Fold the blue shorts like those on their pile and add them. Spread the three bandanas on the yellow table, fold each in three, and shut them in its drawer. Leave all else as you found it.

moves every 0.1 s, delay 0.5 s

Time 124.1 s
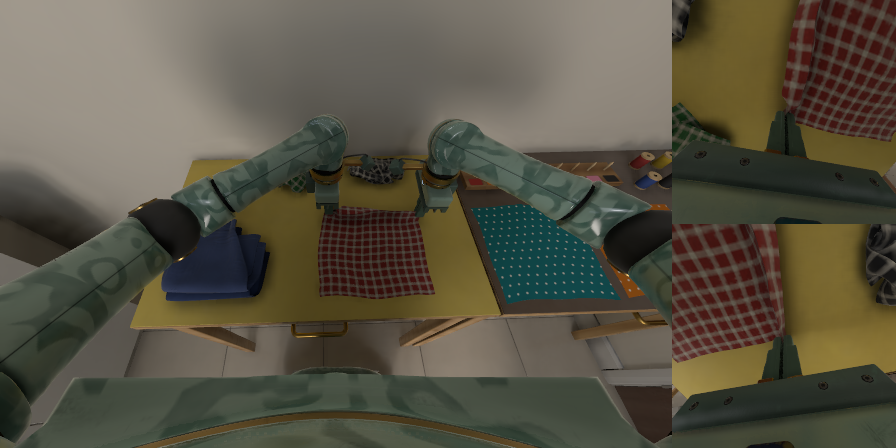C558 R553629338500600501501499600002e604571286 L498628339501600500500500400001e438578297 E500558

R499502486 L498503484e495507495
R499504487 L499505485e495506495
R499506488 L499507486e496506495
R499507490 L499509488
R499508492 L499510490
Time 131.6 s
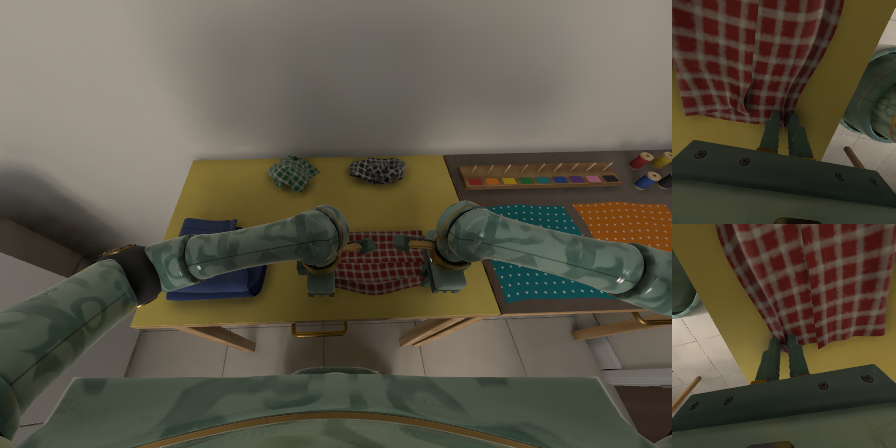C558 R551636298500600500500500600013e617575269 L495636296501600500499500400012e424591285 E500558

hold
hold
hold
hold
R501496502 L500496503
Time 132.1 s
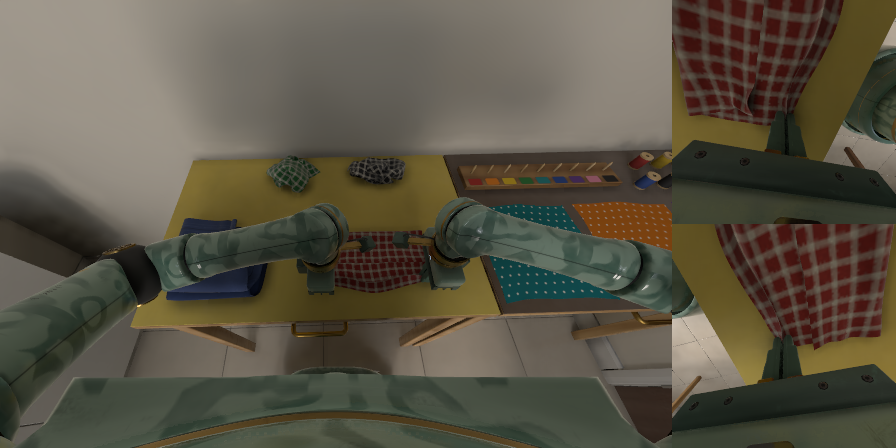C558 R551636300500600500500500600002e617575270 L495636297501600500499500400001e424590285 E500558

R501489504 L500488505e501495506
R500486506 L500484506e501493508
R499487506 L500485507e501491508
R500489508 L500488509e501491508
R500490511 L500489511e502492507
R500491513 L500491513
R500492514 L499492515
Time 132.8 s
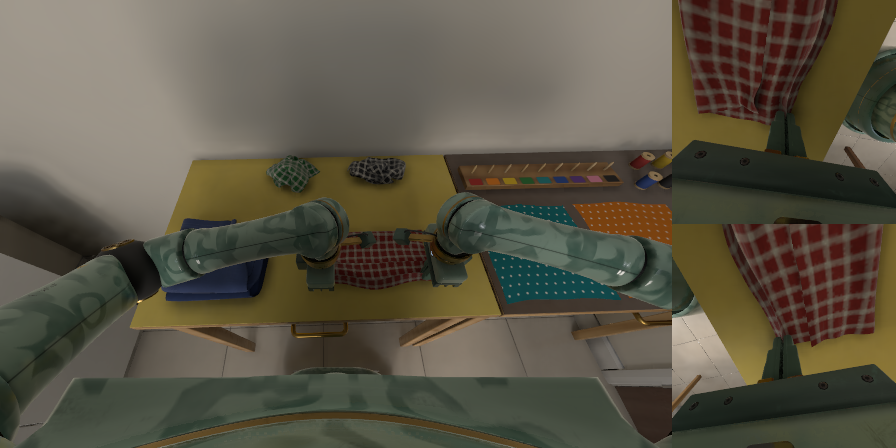C558 R551634300501600500500500600002e617574270 L495634298500600500500500400001e424589286 E500558

R500495513 L499495515
R500497514 L500497515
R500500514 L500499515
R500502514 L500502515
R500503513 L499504514
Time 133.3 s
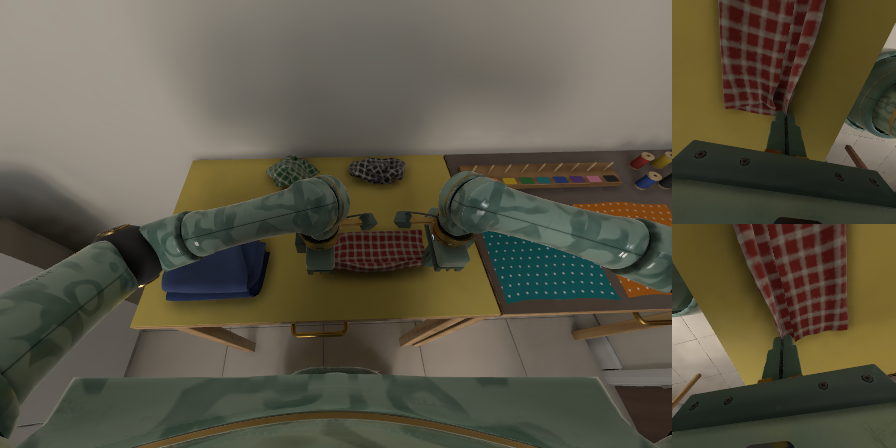C558 R551628306501600500500500600002e616571274 L495627304500600500500500400001e425585290 E500558

R499504511 L499506512
R499507509 L499508510
R500509508 L500510508
R501510505 L500511505e504509494
R500510503 L500511503
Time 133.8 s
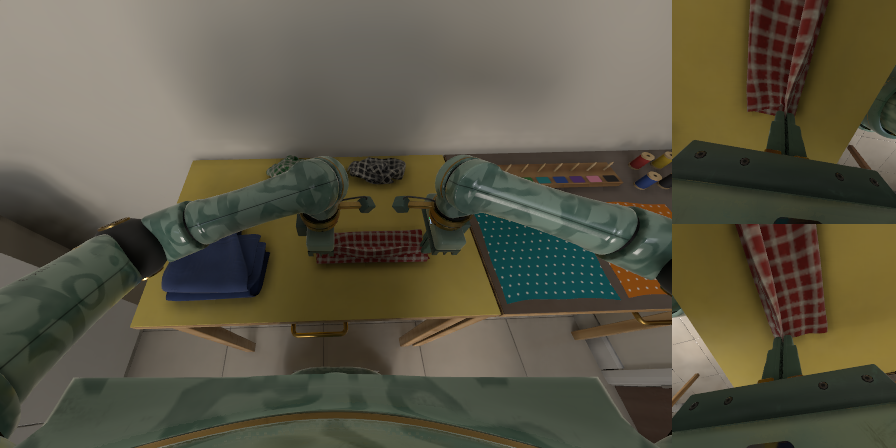C558 R551628314501600499500501600002e614570277 L495627312500600500499500400001e426583292 E500558

R500506501 L500507501
R500502500501500500500
hold
hold
R500499503500500500513 L499500503500500500513
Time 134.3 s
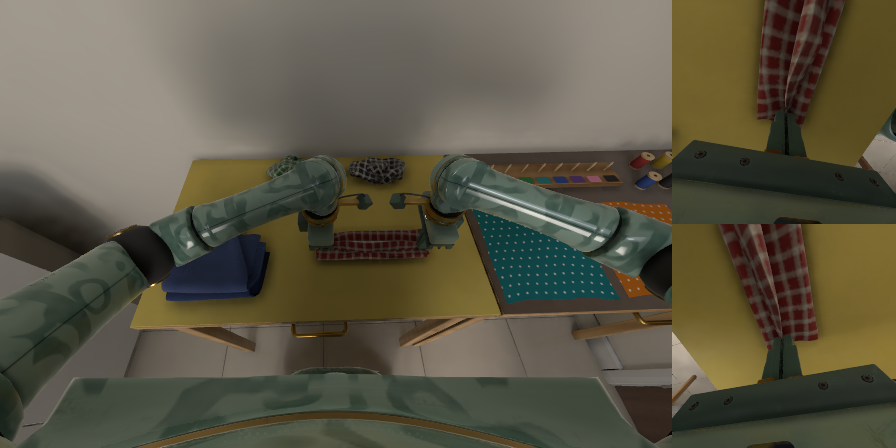C558 R551632318501600500500500600002e611572278 L495632317500600500499500400001e428585290 E500558

R500499506500500500528 L500499507500500500528
R500499508 L500499509
R500499509500500500515 L500499508500500500515
R500499509 L500499508
R499499508500500500515 L500498508500500500515
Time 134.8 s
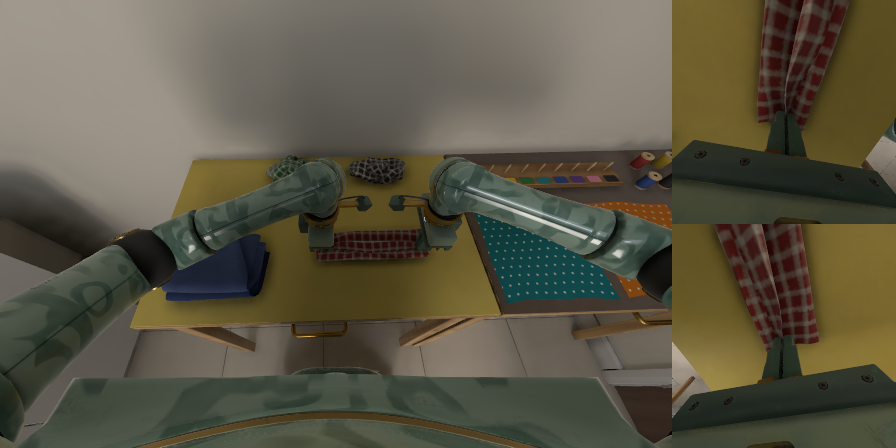C558 R551633318500600500500500600002e611573278 L495633317500600500499500400003e428587289 E500558

R500499507 L500498508
R500499508e496503501 L500499508
R500499510 L500499509
R500499510 L500500511
R500499511 L500500512
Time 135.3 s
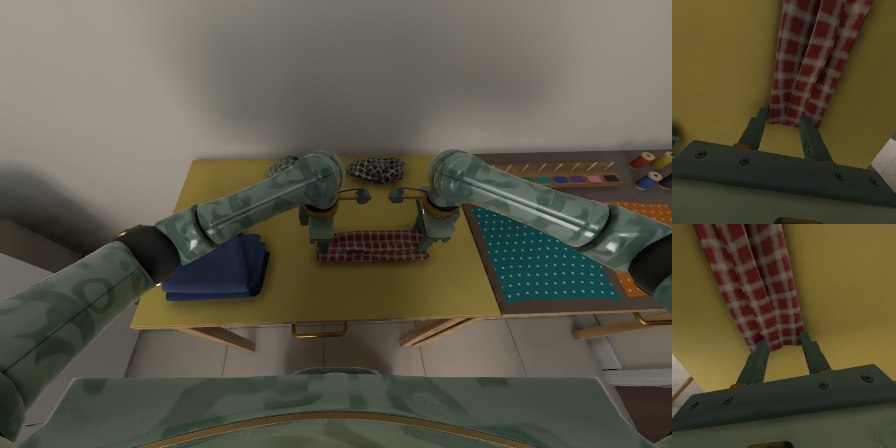C558 R551633323500600500500500600058e609573280 L495633322500600500499500400058e430586290 E500558

R500499512 L500499511
R499499512 L500499511
R499499511 L499499512
R500500511 L499499512
R500498511 L500498511
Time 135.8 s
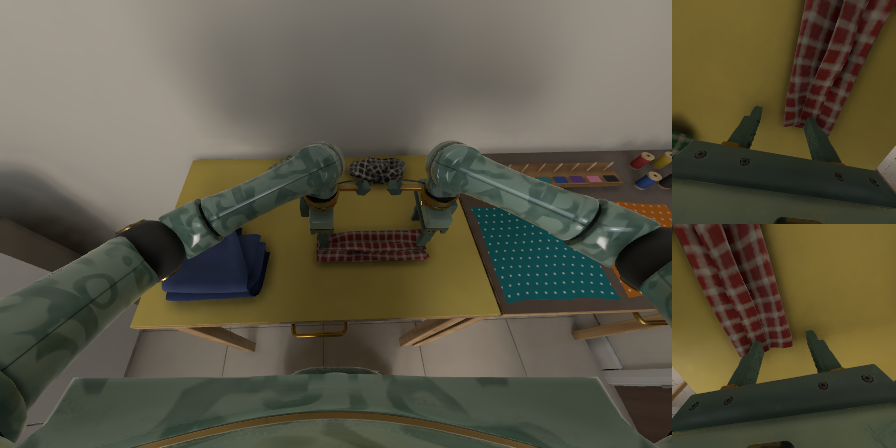C558 R551633328500600500500500600060e607574281 L495633327500600500499500400059e432584292 E500558

R500492510 L501493509
R500486508 L500486507
R500482507 L500482506
R500483505 L500483506
R500489503 L500489504
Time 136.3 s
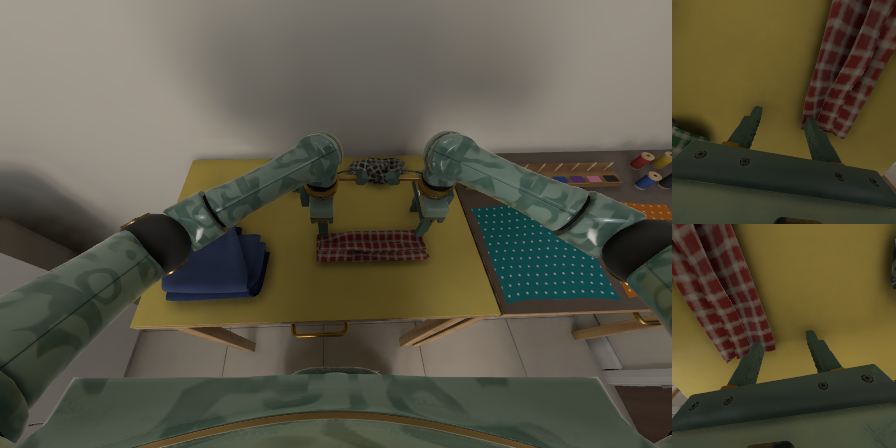C558 R551633334500600500500500600060e604574284 L495632334500600500499500400059e434583294 E500558

hold
hold
hold
R499500493500500500494 L501499493500500500494
R498500486501500500485 L503500487501500500485
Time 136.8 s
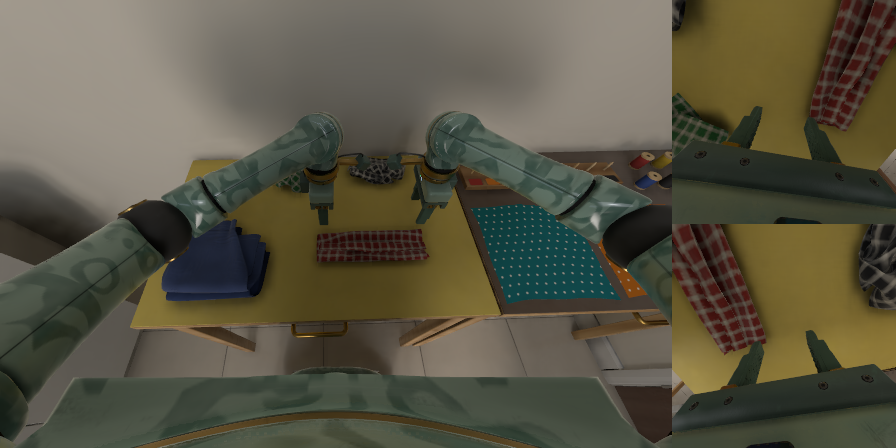C558 R551625339500600500500500600060e603570287 L495625338500600500499500400059e436579297 E500558

R497500480 L505500481
R496500477501500500487 L507500477501500500487e497508494
R496500475 L507501474
R495501474501500500486 L507501474501500500487
R496501474 L506501474501500500500
R496502475501500501490 L505502475501500500489
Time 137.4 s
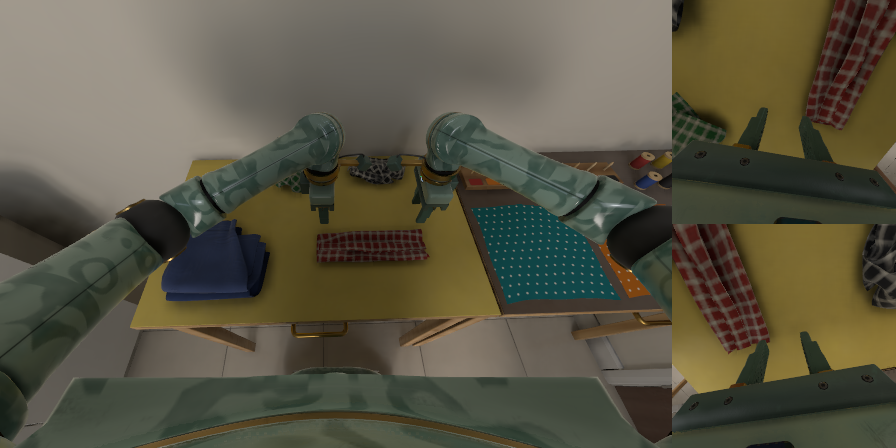C558 R551625337500600500500500600045e604570286 L496625336500600500499500400045e435579296 E500558

R498502478 L504502478501500500500
R498503480501500500494 L503503481501500500494
R499506484 L501505484
R499508487 L500508487
R500509491 L500510491
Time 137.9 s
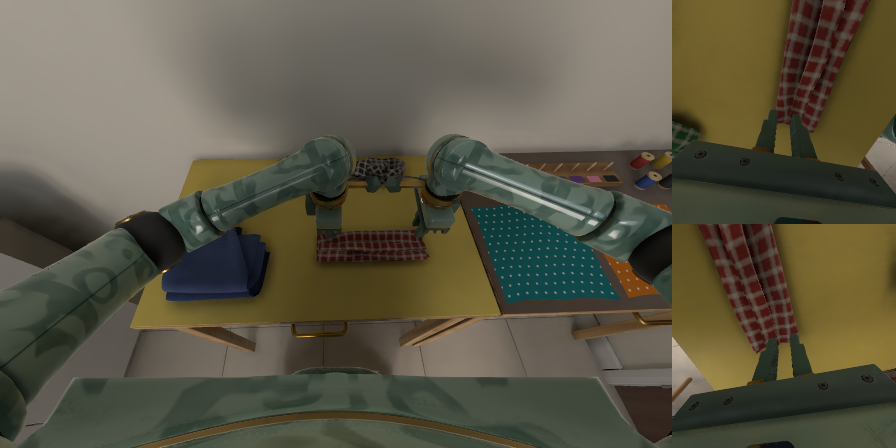C558 R549626323501600503500497600018e609571282 L499626322500600503499503400018e432582294 E500558

R500511493 L500511494e501510492
R500510497 L500510497
R500508499 L500508499
R500506500 L500506499
R500506499 L500506500
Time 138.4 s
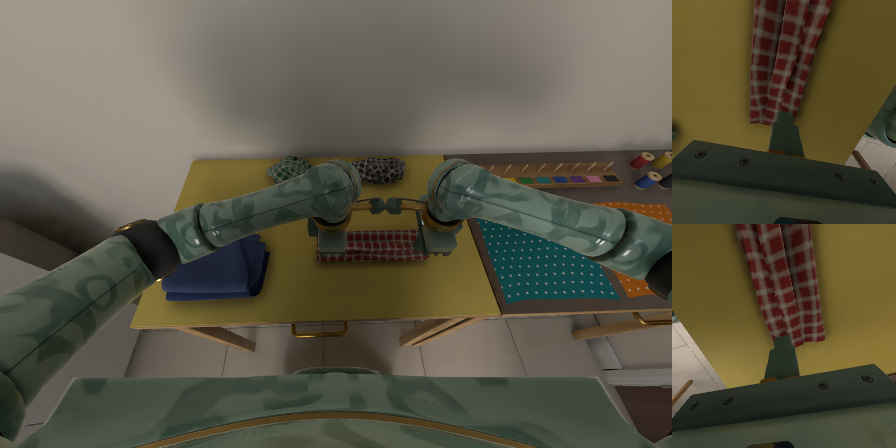C558 R548628313500600505500495600000e612572278 L500628313500600504500504400000e431585292 E500558

R500506499 L500506500
R500506500 L499507500
R500504500
hold
hold
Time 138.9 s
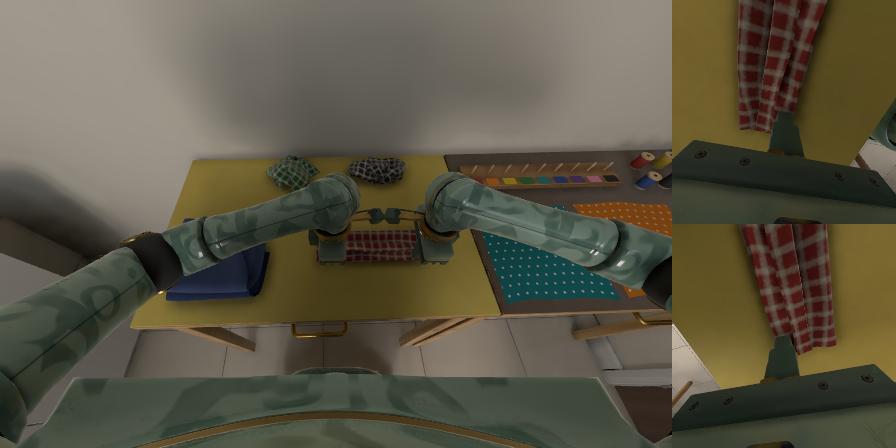C558 R548633312500600504500496600000e612575276 L500633311500600504500504400000e431588289 E500558

L500500500
R500500500500500500510 L500500500500500500510
R500500501 L500500501
R500500503500500500513 L500500503500500500513
R499500504 L500499504
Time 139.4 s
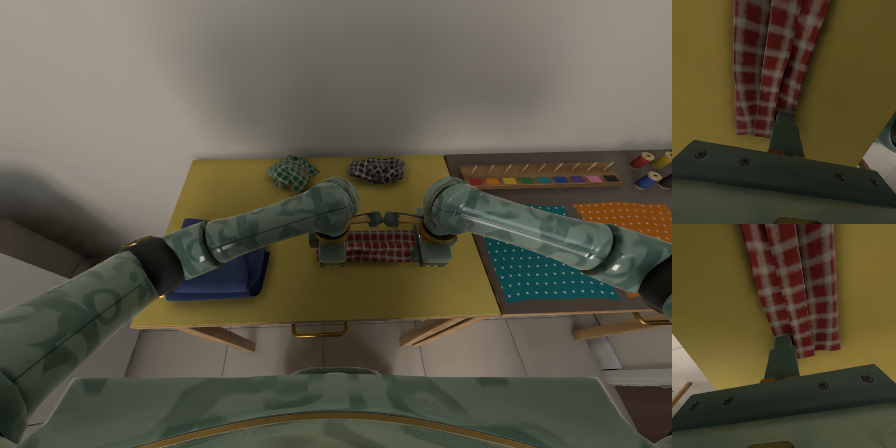C558 R548636312500600504500496600000e612576275 L500635311500600504499504400000e431589288 E500558

R499499504500500500507 L500499504501500500507
R500499504 L500500504
R500500504500500500507 L500500504500500500507
R500500504 L500500504
R500499504500500500507 L500499504500500500507
R500499504 L500499504
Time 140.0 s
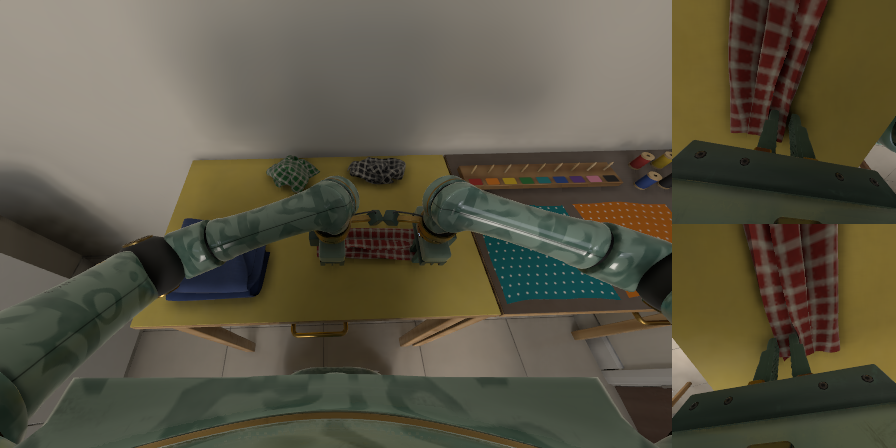C558 R548636313500600504500496600016e611576276 L500635312500600504499504400016e431589288 E500558

R500500504501500500507 L500499503500500500507
R500500504 L500500503
R500499504500500500507 L500500504500500500507
R500499504 L500499504
R500499504500500500507 L500499504500500500507
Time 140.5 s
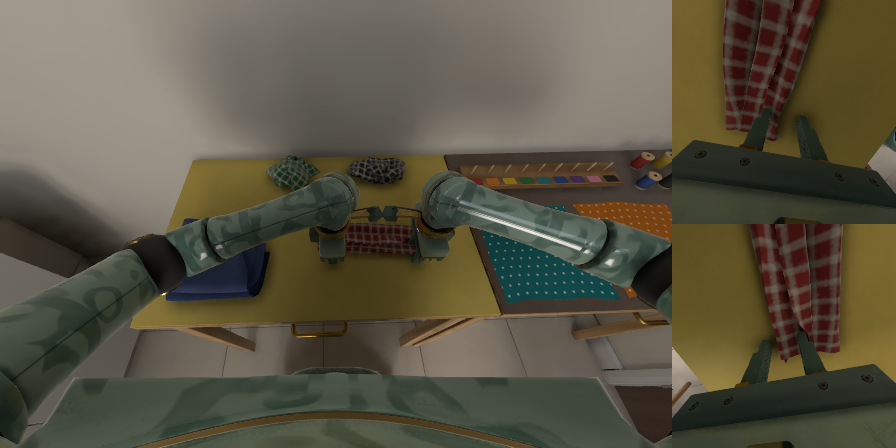C558 R548636315500600504500496600037e610576277 L500635315500600504499504400037e432589288 E500558

R500499504 L500500504
R500499504 L500499504
R500495502 L500494502
R500489500 L500489500
R500486499 L499486500
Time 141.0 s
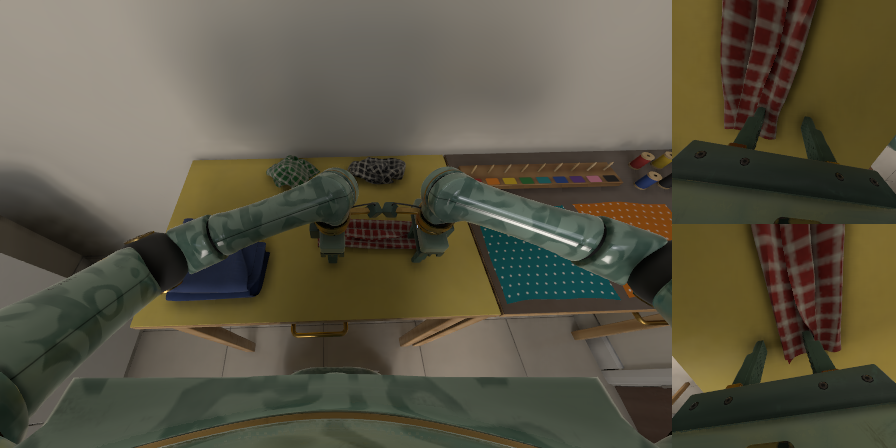C558 R548636317500600504500496600051e610576278 L500635317500600504499504400051e432588289 E500558

R500485499 L500486499
R500485500 L500485499
R500487500 L500486499
R499491499e500499501 L500491500
hold
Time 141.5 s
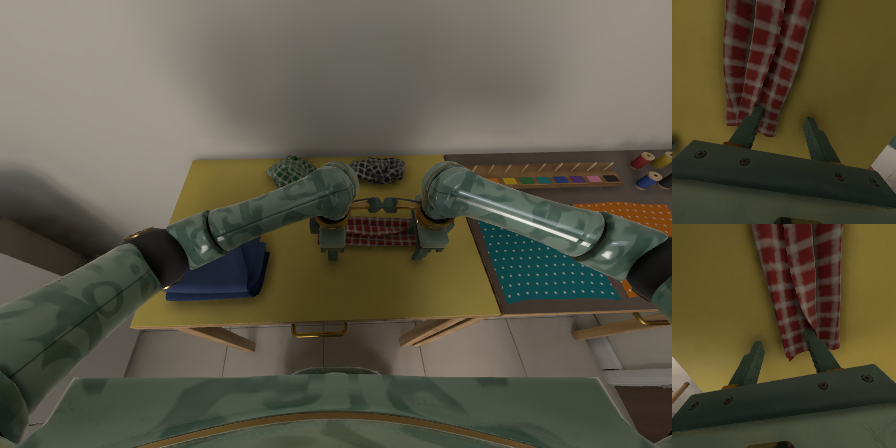C558 R548633319500600505500495600058e609574279 L500633318500600504500504400058e433587290 E500558

hold
hold
R500504495499500500500 L500503498499500500500
R499508489498500500500 L500507496498500500500e502507495
R499509486497500500500 L500510495497500500500
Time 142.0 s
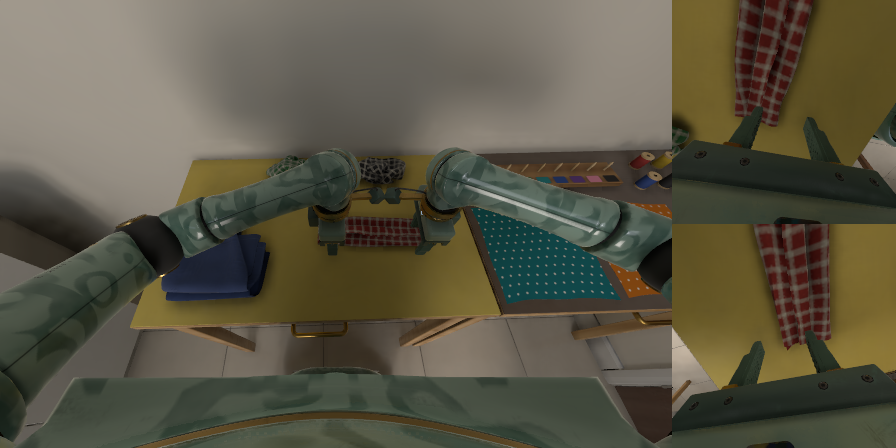C558 R548627319500600505500495600058e610571280 L500627318500600504500504400058e432583293 E500558

R499509487497500500500 L500510495497500500500
R499509492 L500509497
R500509497 L500509499
R500509500 L500509500
R500508500 L499508500
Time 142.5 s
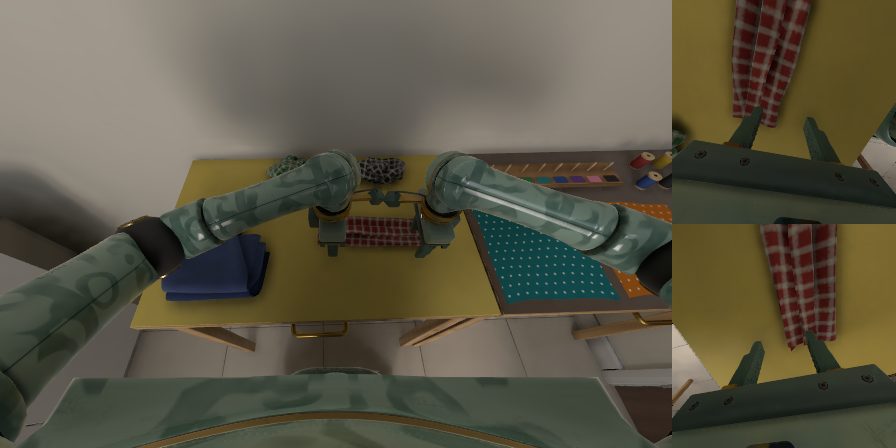C558 R548628317500600504500496600058e610573279 L500627318500600503499503400058e432584292 E500558

R500505501 L499505501
R500501503 L500501503
R499500504 L500499504
R499499504 L500499504
R500497504 L500498504
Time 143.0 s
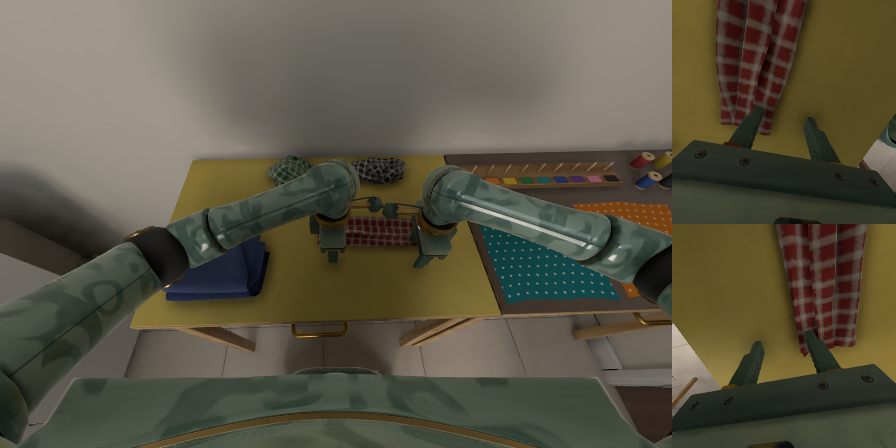C558 R547633313500600500500500600058e610575277 L500633316500600500499500400058e433587290 E500558

R500495504 L500496504
R500495504 L500495504
R500495504 L500495504
R500495504 L500495504
R500496504 L500495504
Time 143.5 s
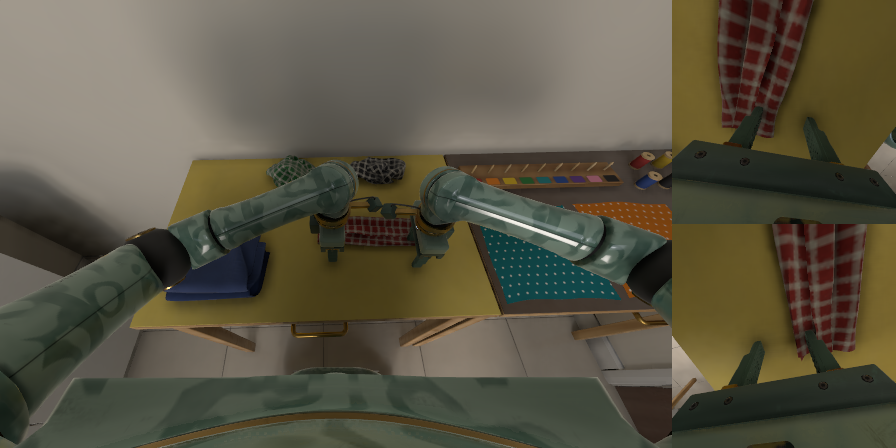C558 R547635315500600500500500600058e609576278 L500634318500600500499500400058e434587290 E500558

R500496504 L500496504
R500496504 L500497504
R500497505 L500497505
R500499507 L500498507
R500499508 L500499508
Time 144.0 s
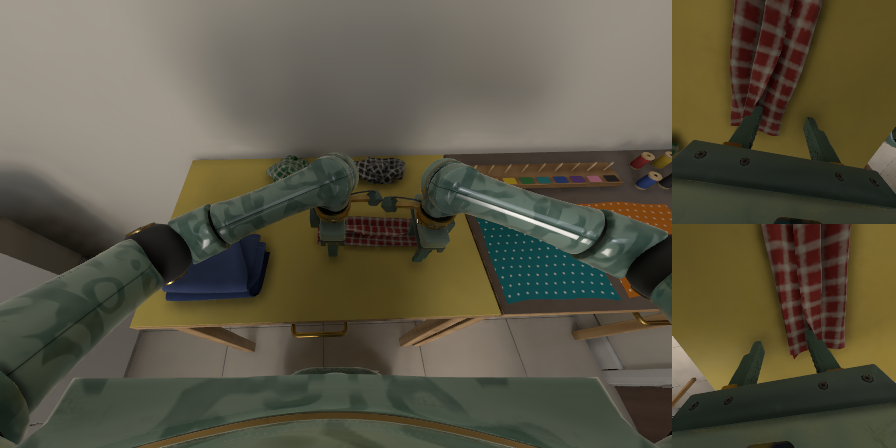C558 R547632317500600500500500600058e609574279 L500632320500600500499500400058e434586291 E500558

R500499508 L500499508
R500500509 L499500509
R500501510 L499501510
R500502511 L500502511
R500501511 L500500510
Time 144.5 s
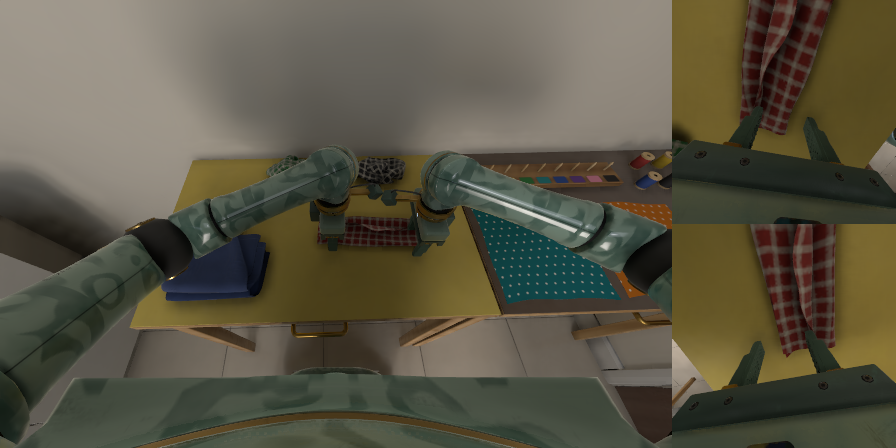C558 R547631320500600500500500600058e608574281 L500631323500600500499500400058e435584293 E500558

R500494508 L500494507
R500486504 L500486504
R500482502 L500482502
R500483501 L500484502
R500490500 L500490501
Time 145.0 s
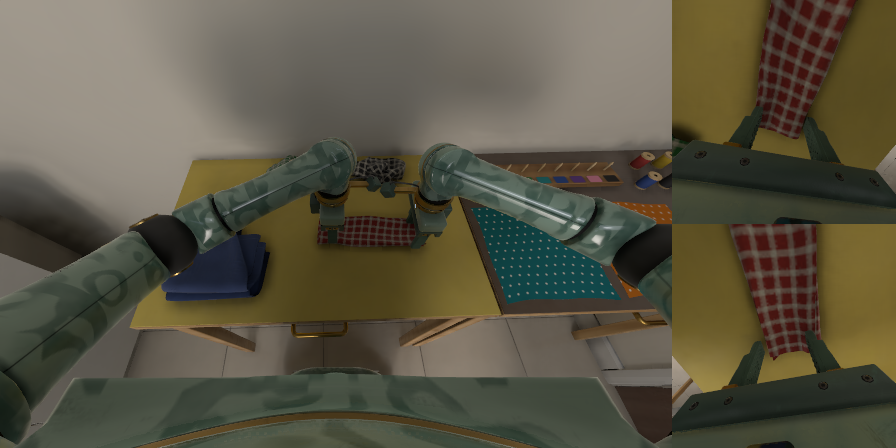C558 R547632325500600500500500600058e606574283 L500631329500600500499500400058e437583294 E500558

hold
hold
hold
B500498501
B499493504
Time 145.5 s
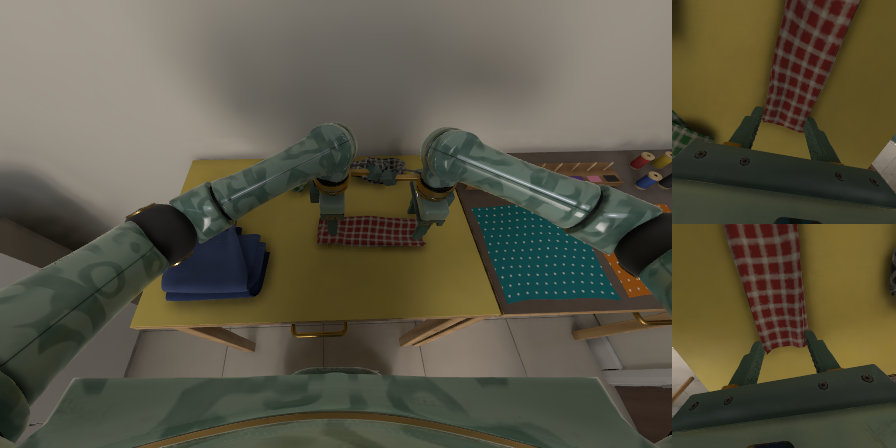C558 R547625328500600500500500600058e606570285 L500625331500600500499500400058e437579296 E500558

B497487507
B496480511
B495474515
B493468519
B492463522
R500499499 B491458525
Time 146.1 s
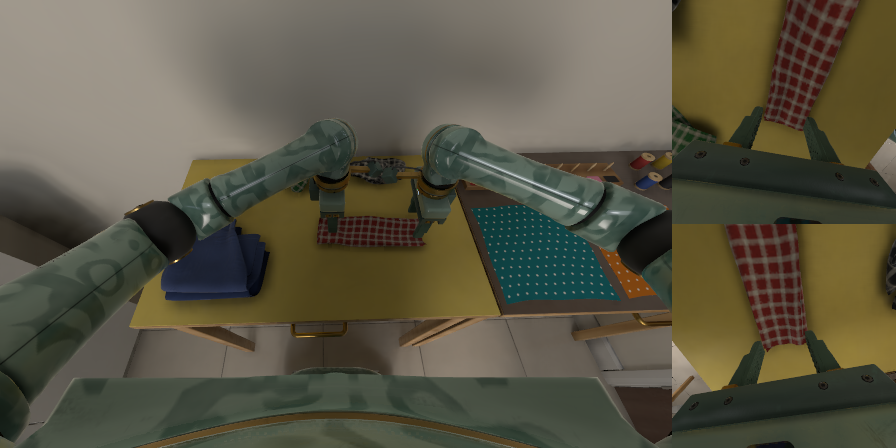C558 R548625328500600500500500600058e606570285 L501625331500600500499500400058e438579296 E500558

B491454527
B490451529
B490448530
B489446531
B489446531
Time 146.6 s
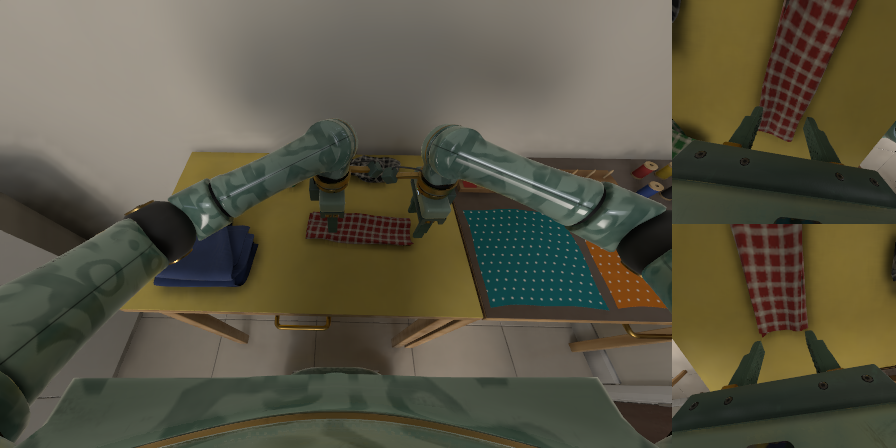C558 R548625328500600500500500600058e606570285 L500625331500600500499500400058e437579296 E500558

B489446531
B490447531
B490449530
B490452528
B491456526
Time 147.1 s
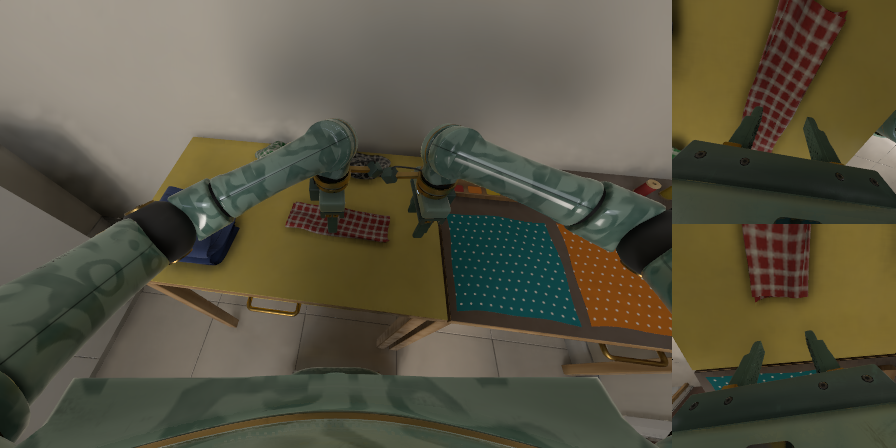C558 R547625328500600500500500600058e606570285 L500625331500600500499500400058e437579297 E500558

B492460523
B493465520
B494471517
B495477514
B496483510
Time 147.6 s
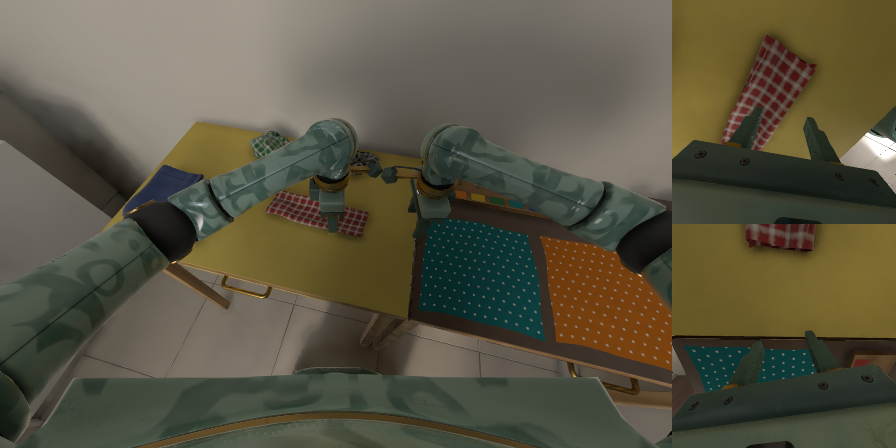C558 R547625328500600500500500600058e606570285 L500625331500600500499500400058e437579297 E500558

B498490506
hold
hold
hold
hold
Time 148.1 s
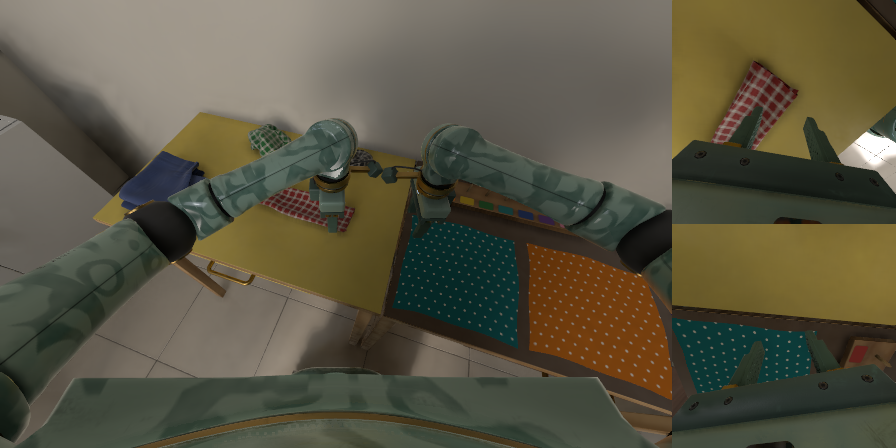C558 R547625328500600500500500600058e605570285 L500625331500600500499500400058e437579297 E500558

L493499500501501500500
L485498500501501500497
L480497500502502500500
L478497499502502499500
L475497499502503499500
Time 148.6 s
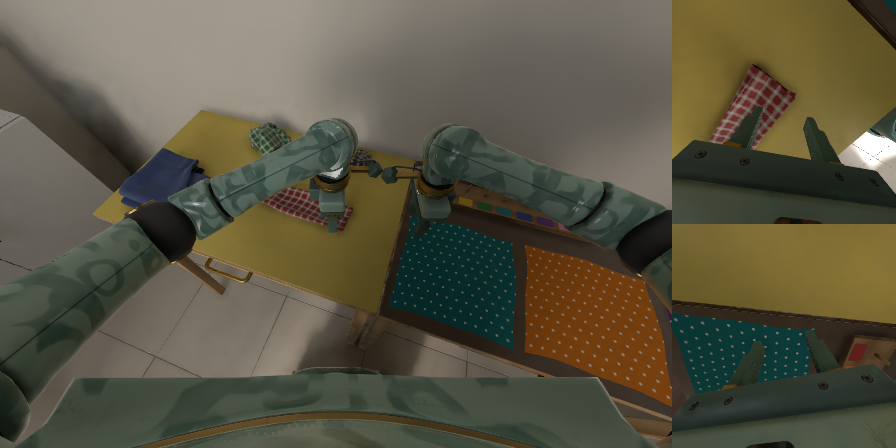C558 R547625328500600500500500600058e606570285 L500625331500600500499500400058e437579296 E500558

L472497498502503500495
L469498497503503500500
L467498496503503499500
L465498494503504499500e468504484
L464498492503504500494e468504481
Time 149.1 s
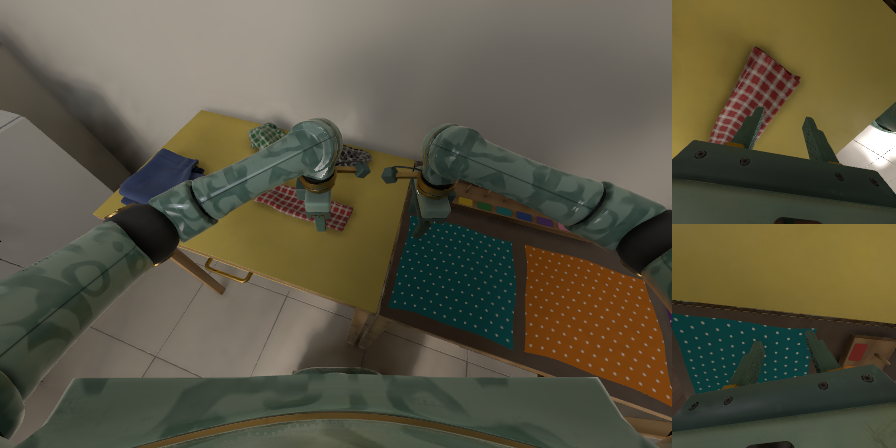C558 R547625328500600500500500600058e606570285 L493624331501600503497503400055e429579295 E500558

L464499490504504500500
L464499489504505499497
L463499486504505499500
L463499484504505500497
L464501481506505499500
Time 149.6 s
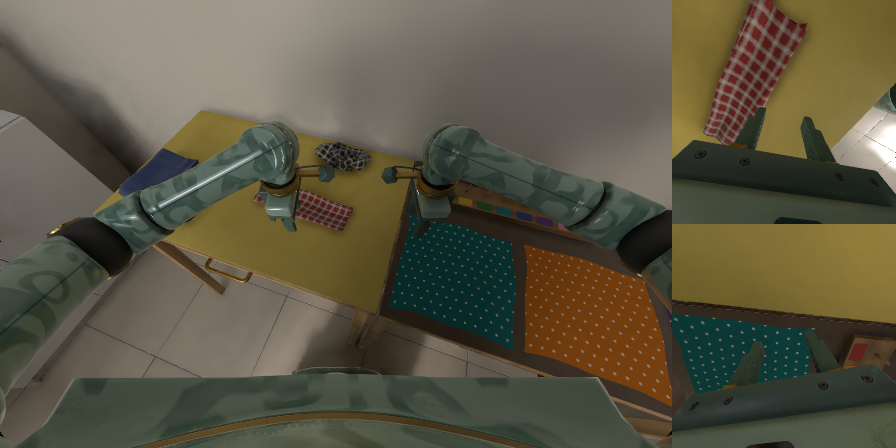C558 R547625328500600500500500600058e606570285 L476622330503600508491508401050e413580289 E500558

L463503478509505499500
L461505472510505498500
L460507467511505498496
L463510466512505498500
L468512468512505498500
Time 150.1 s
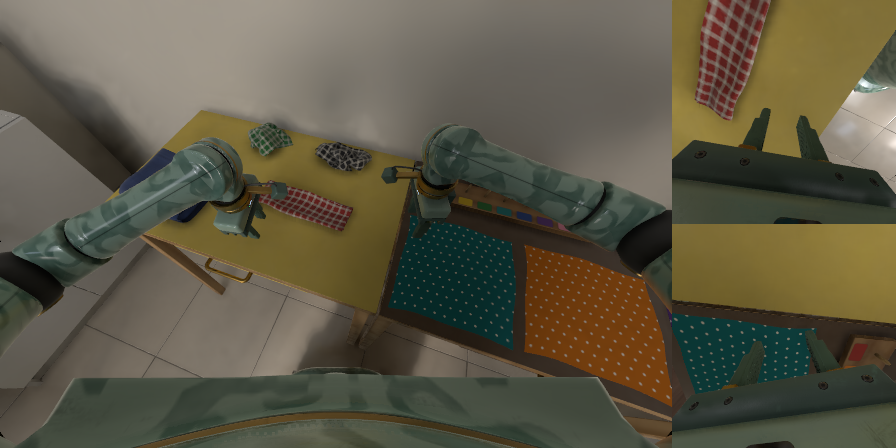C558 R547625328500600500500500600058e606570285 L458622325505599515483516403038e394580276 E500558

L476513475512504498500
L484514482513504498500
L491516489514503496500
L495518493515501495497
L497519496516500495500
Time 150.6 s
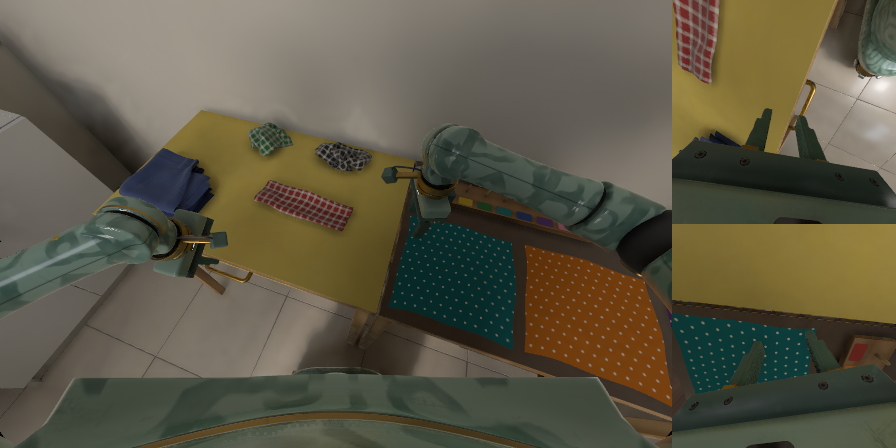C558 R547625328500600500500500600058e606570285 L436625309511594533475535410034e371569248 E500558

L498520497516500495500
L499520498515501495500
L500518499514501495500e509524476
L500515500513501496500e512526473
L500513501512500497500
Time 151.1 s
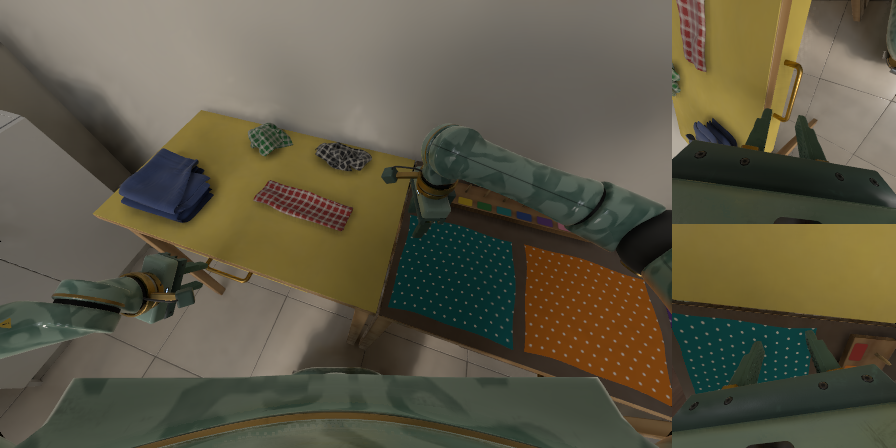C558 R547625328500600500500500600058e606570285 L428634300519582554473557423031e364554235 E500558

L501511503512500497500
L501510504511500497500
L501508504510500497500
L501507503508500498500
L501506503507500498500
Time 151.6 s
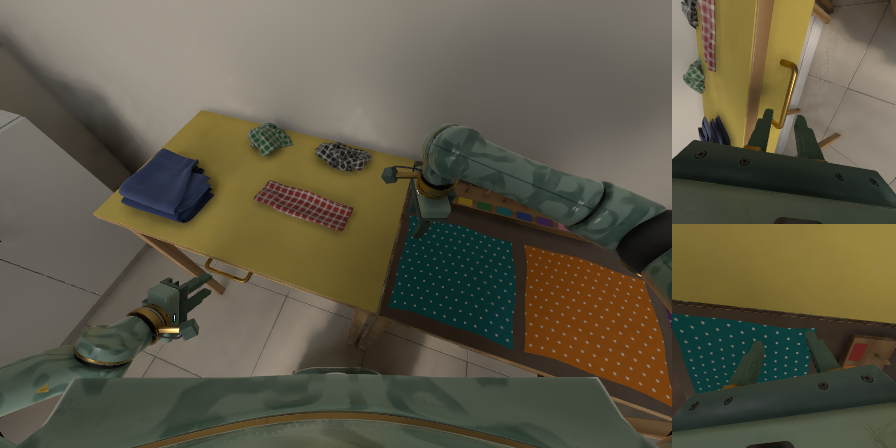C558 R547625328500600500500500600058e606570285 L427644299526563573480578440031e368564224 E500558

L501504503506500498500
L501502501
L501500500
hold
hold
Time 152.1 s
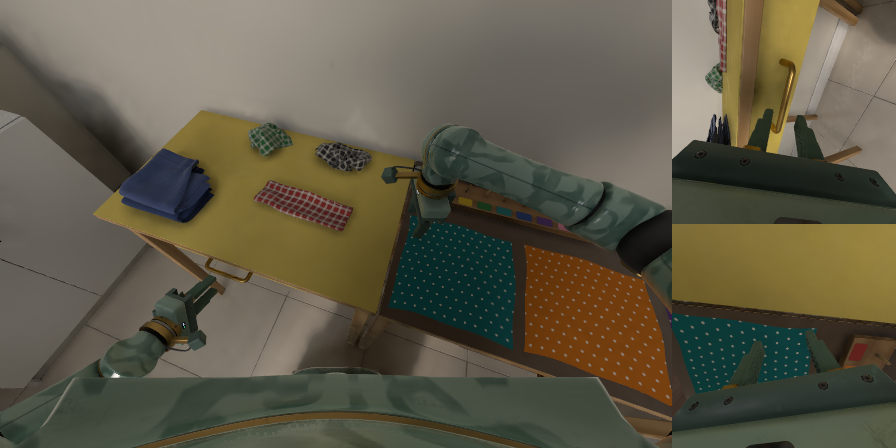C558 R547625328500600500500500600058e606570285 L428650301529547583485588455031e378577211 E500558

hold
hold
hold
L499500500
hold
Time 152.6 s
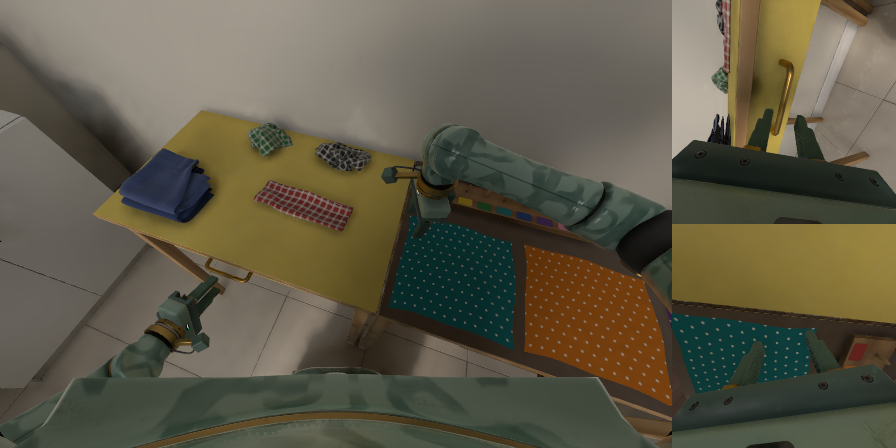C558 R547625328500600500500500600058e606570285 L428651301530542586486591460031e380580209 E500558

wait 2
L502501504
L504503509
L505504511
L504504511
L504504511
L505504510
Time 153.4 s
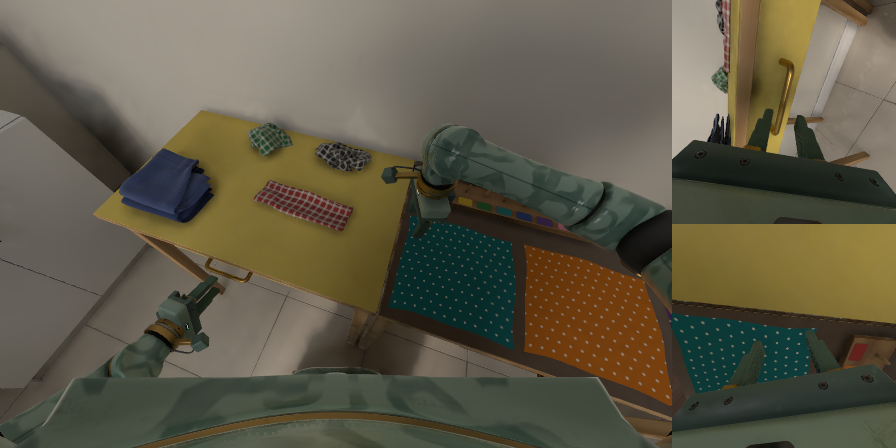C558 R547625328500600500500500600058e606570285 L428651302530542586486591460031e380580209 E500558

L505503510
L504503510
L502502506
hold
hold
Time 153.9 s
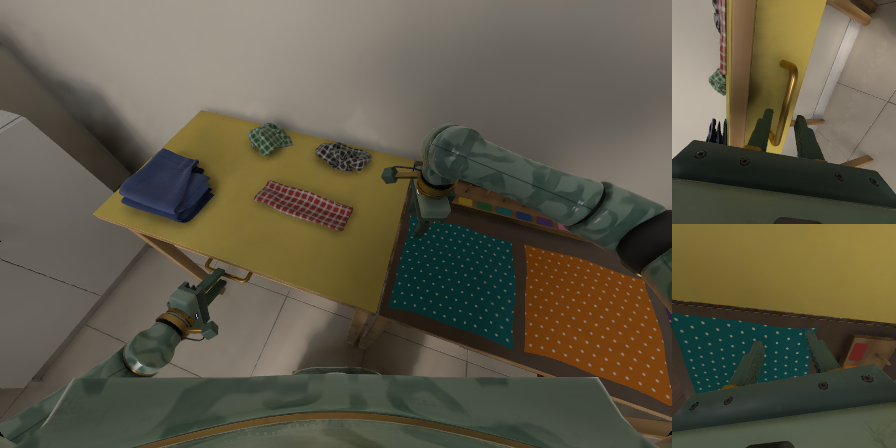C558 R547625328500600500500500600058e606570285 L430653308530542586486591460031e383585212 E500558

L500500500500500500469
hold
hold
hold
hold
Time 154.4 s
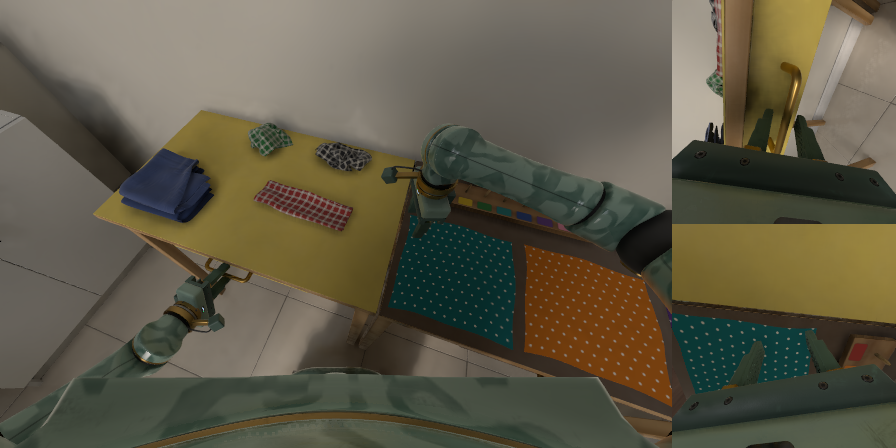C558 R547625328500600500500500600058e606570285 L432655311530542586486591460031e385588214 E500558

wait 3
L499499497
L498499494
L498499492
L497499489
L495499483
L493499477
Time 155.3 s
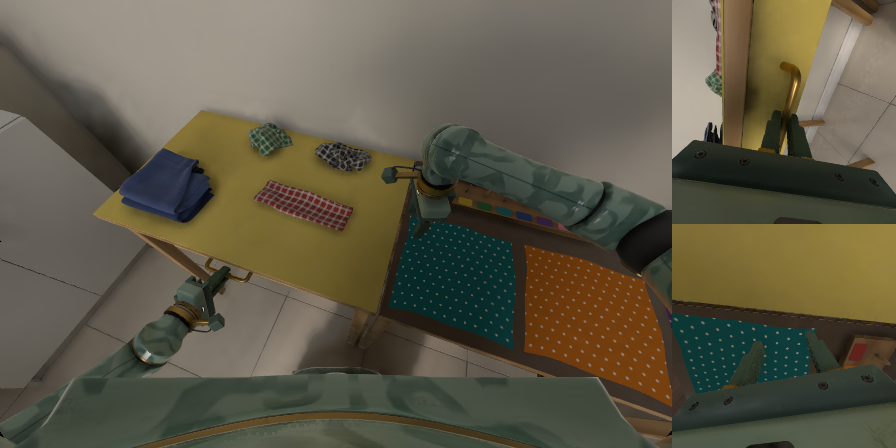C558 R547625328500600500500500600058e606570285 L432655311530542586487591460010e386588214 E500558

L492499475
L492499476
L492499476
L492499476
L492499475
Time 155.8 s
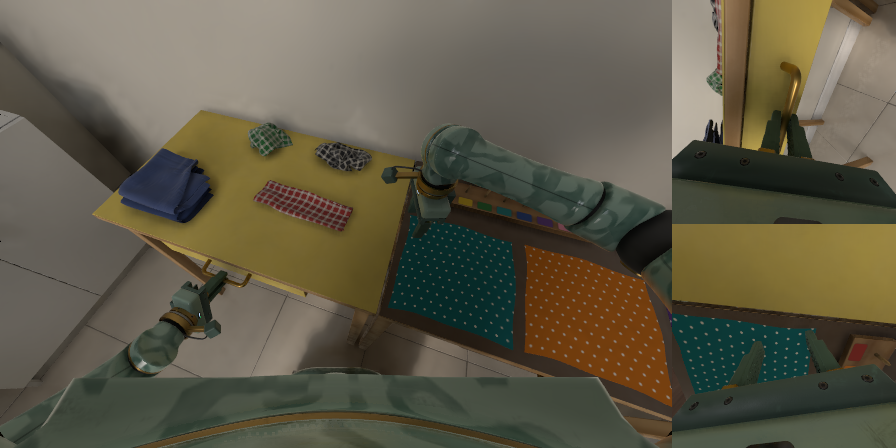C558 R547625328500600500500500600058e606570285 L430655307530542586487591460010e384587212 E500558

L492499475
L493499476
L493499476
L493499475
L492499475
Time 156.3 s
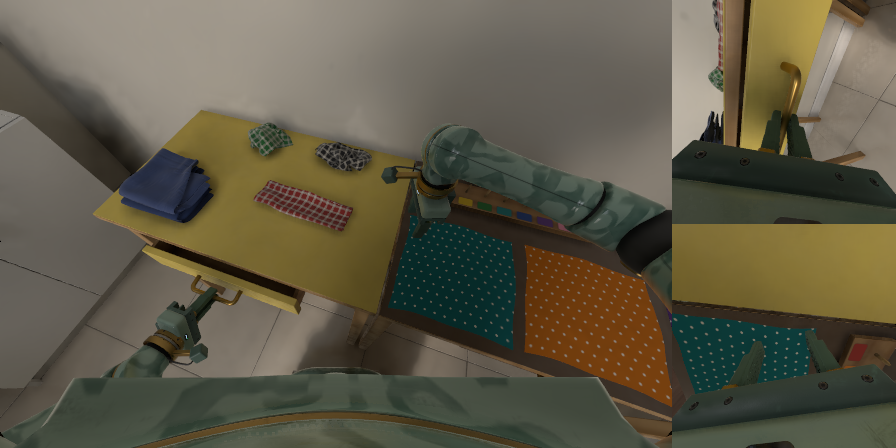C558 R547625328500600500500500600058e606570285 L427655296530542586487591460010e380580209 E500558

L493499476
L493499476
L494499479500501501500
L495499482
L496499484
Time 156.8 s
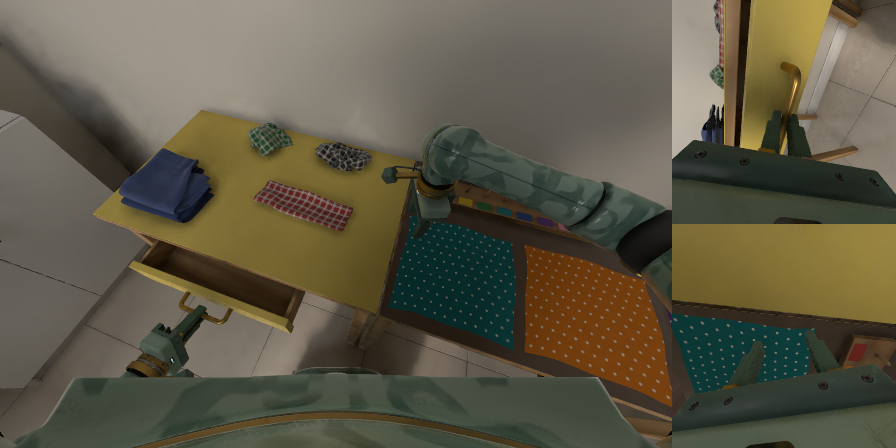C558 R547625328500600500500500600058e606570285 L423655285530542586487591460010e377574206 E500558

L496499485
L497499489
L499499493
hold
hold
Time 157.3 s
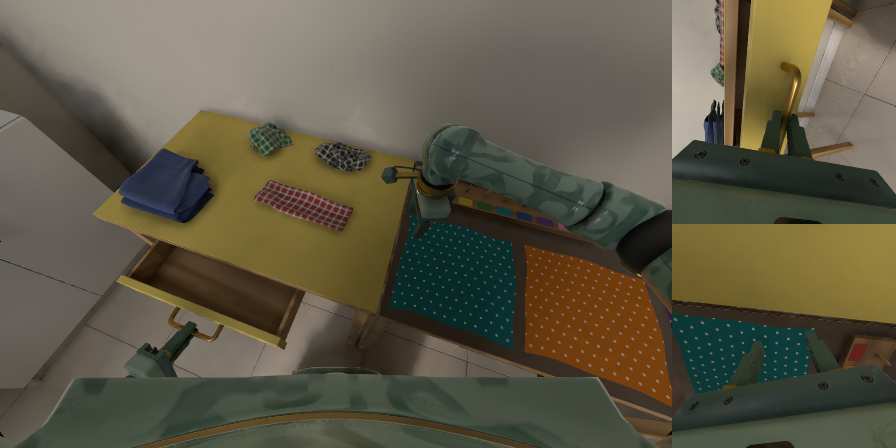C558 R547625328500600500500500600058e606570285 L420655276530542586487591460010e375570205 E500558

L497499487
L494499480
L493499476
L493499477
L493500477
L494500478
